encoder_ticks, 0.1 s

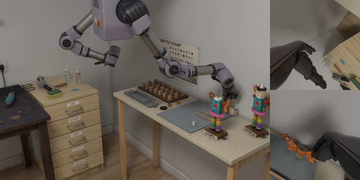R joints 28 1 59 29 -56 -23, 612 -192 897, -7 24 -97, 95 31 1, 0, tips 15 42 124, 21 54 125, 5 53 125, -11 40 61, -27 38 55. L joints -55 15 122 -48 -92 32, 23 484 1012, -69 59 -42, -71 -66 24, 96, tips 15 12 123, 26 -105 124, 5 -106 125, -16 -106 122, -40 -102 103. Torso joints 788. Base. Camera -437 -1610 1643, 30 88 -37, 94 -33 -3
2363,2058,2717,2373,1412,1781,0,15,42,124,21,54,125,5,53,125,-11,40,61,-27,38,55,1421,2221,3440,1506,999,2417,96,15,12,123,26,-105,124,5,-106,125,-16,-106,122,-40,-102,103,788,0,0,2048

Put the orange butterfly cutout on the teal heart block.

2352,2058,2776,2360,1370,1809,0,19,69,111,20,40,119,5,39,118,-11,41,58,-27,39,54,1421,2221,3440,1506,999,2417,96,15,12,123,26,-105,124,5,-106,125,-16,-106,122,-40,-102,103,788,0,0,2048
